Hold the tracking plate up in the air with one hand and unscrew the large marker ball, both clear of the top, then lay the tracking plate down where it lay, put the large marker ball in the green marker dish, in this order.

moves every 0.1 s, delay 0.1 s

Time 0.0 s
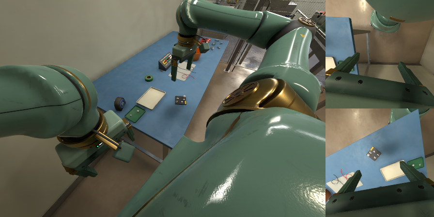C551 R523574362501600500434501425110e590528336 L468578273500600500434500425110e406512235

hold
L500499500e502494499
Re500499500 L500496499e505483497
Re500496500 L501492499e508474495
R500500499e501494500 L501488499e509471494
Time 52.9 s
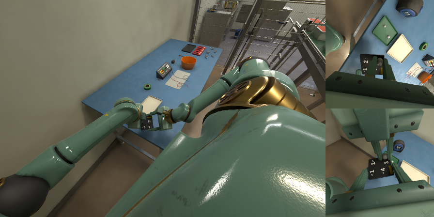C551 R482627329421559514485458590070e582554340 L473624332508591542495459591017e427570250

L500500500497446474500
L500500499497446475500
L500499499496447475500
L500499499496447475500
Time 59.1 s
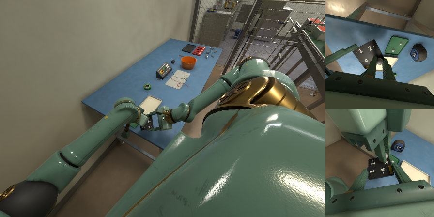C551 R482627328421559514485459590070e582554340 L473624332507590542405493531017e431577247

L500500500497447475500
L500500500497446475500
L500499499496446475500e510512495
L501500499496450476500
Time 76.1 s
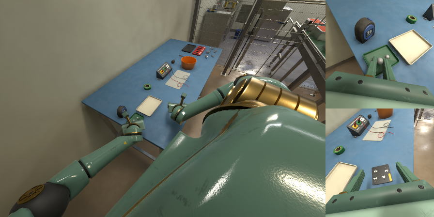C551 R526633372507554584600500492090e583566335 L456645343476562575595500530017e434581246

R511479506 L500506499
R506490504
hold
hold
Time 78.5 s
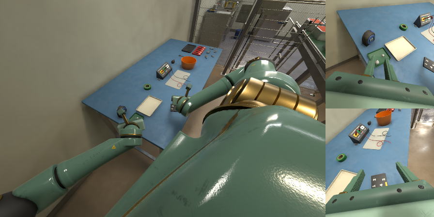C551 R530624375507554584600499492090e586554338 L460624332476562575595500530025e421576242

hold
hold
hold
hold
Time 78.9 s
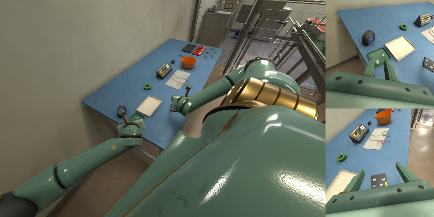C551 R530624375507554584600499492090e586554338 L460624332476562575595500530025e421576242

hold
hold
hold
hold
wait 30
done
